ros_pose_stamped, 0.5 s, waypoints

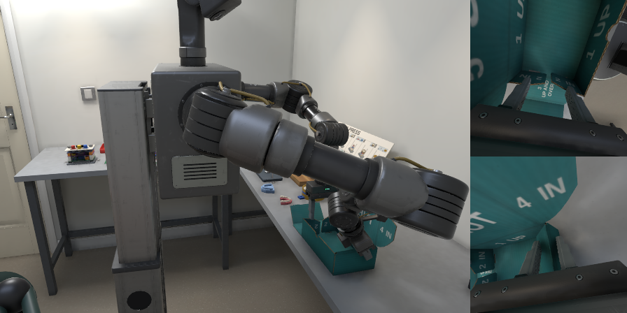R 527 -100 64, 54 22 -81, 4 -97 -24, 28. L 487 98 81, 1 0 -100, -100 -2 -1, 63. Base. Camera 0 -820 624, 18 93 -32, 98 -19 0
right_pose: {position: {x: 0.5273, y: -0.1005, z: 0.0638}, orientation: {x: -0.951, y: 0.017, z: -0.283, w: 0.120}}
right_gripper: {position: 0.0281}
left_pose: {position: {x: 0.4866, y: 0.0979, z: 0.0808}, orientation: {x: -0.714, y: 0.700, z: -0.004, w: 0.003}}
left_gripper: {position: 0.0633}
base: {forward: 0.0000, left: 0.0000, turn_left: 0.000}

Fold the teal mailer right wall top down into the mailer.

right_pose: {position: {x: 0.5305, y: -0.1067, z: 0.0428}, orientation: {x: -0.959, y: -0.016, z: -0.283, w: 0.001}}
right_gripper: {position: 0.0176}
left_pose: {position: {x: 0.4873, y: 0.0988, z: 0.0730}, orientation: {x: -0.714, y: 0.700, z: -0.001, w: -0.001}}
left_gripper: {position: 0.0640}
base: {forward: -0.0001, left: 0.0000, turn_left: 0.001}
